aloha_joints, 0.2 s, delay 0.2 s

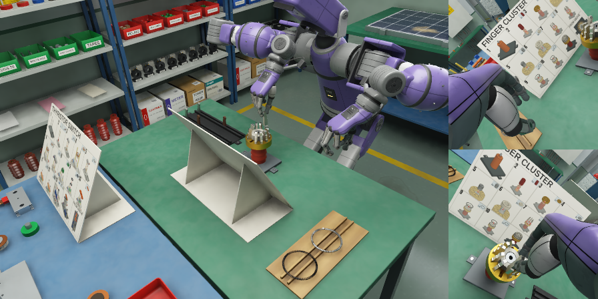R joints 143 25 -89 128 74 -95 102, 430 5 202, 1 -1 -100, 100 0 1, 1, tips 15 37 124, 16 60 125, 7 45 63, -10 42 56. L joints 149 89 -97 124 94 -69 12, 440 306 203, 0 0 -100, -90 43 0, 33, tips 15 -22 124, 24 -71 125, 6 -71 125, -10 -40 66. Torso joints 338. Base. Camera 1175 740 794, -49 -65 -58, -76 64 -7
[2.600, 1.559, -1.688, 2.169, 1.644, -1.212, 0.203, 0.35, 0.015, -0.022, 0.124, 0.024, -0.071, 0.125, 0.006, -0.071, 0.125, -0.010, -0.040, 0.066, 2.488, 0.431, -1.548, 2.227, 1.286, -1.658, 1.773, 0.01, 0.015, 0.037, 0.124, 0.016, 0.060, 0.125, 0.007, 0.045, 0.063, -0.010, 0.042, 0.056, 0.338, 0.000, 0.000, 0.000]

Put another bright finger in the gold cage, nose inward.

[2.599, 1.560, -1.689, 2.170, 1.644, -1.210, 0.203, 0.35, 0.015, -0.022, 0.124, 0.024, -0.071, 0.125, 0.006, -0.071, 0.125, -0.010, -0.040, 0.066, 2.439, 0.425, -1.602, 2.257, 1.209, -1.640, 1.821, 0.00, 0.016, 0.047, 0.121, 0.017, 0.050, 0.122, 0.007, 0.045, 0.063, -0.010, 0.042, 0.056, 0.338, 0.000, 0.000, 0.000]
